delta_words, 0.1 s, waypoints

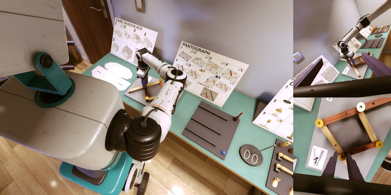R -43 775 648, 0 100 0, -37 0 -93, 29. L -392 443 570, 96 19 19, 12 32 -94, 128. Base. Camera 835, -4 82 56, 100 4 0

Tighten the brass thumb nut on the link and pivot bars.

R left 1 ccw 27 L right 1 tipaway 0 B500500500
